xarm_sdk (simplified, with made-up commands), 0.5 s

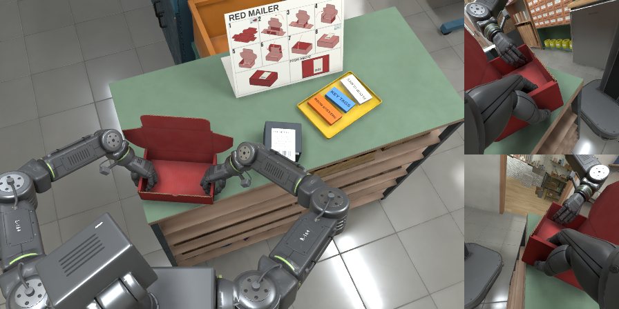R 438 -121 27, -34 9 -94, 12 99 5, 6, tips 11 33 104, 17 51 104, 3 53 104, -11 52 102, -23 61 92. L 459 97 23, -33 5 -94, 10 100 2, 11, tips 11 -27 105, 18 -50 105, 3 -50 105, -11 -51 102, -23 -52 92. Base. Camera -29 -146 1246, 44 -3 -90, -1 -100 2
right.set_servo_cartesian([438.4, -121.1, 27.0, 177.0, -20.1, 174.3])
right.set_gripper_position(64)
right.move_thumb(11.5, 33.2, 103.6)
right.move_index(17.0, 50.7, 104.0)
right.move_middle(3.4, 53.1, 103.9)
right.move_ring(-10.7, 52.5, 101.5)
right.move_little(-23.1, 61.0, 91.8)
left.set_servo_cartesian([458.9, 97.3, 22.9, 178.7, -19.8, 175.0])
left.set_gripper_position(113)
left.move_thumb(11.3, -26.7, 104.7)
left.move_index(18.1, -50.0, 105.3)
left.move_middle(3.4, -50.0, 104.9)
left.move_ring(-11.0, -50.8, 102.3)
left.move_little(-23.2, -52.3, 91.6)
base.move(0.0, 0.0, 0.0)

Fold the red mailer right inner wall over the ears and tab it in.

right.set_servo_cartesian([436.2, -120.9, 9.9, 177.6, -22.9, 174.0])
right.set_gripper_position(6)
right.move_thumb(14.6, 48.7, 96.9)
right.move_index(17.1, 45.3, 102.5)
right.move_middle(3.4, 52.9, 104.0)
right.move_ring(-10.7, 50.5, 101.0)
right.move_little(-22.8, 60.5, 91.8)
left.set_servo_cartesian([459.2, 97.3, 21.1, 178.7, -20.2, 174.9])
left.set_gripper_position(71)
left.move_thumb(13.9, -31.0, 104.4)
left.move_index(18.1, -50.3, 105.3)
left.move_middle(3.6, -49.5, 104.9)
left.move_ring(-11.0, -50.7, 102.2)
left.move_little(-23.5, -52.3, 91.6)
base.move(0.2, 0.2, 0.0)
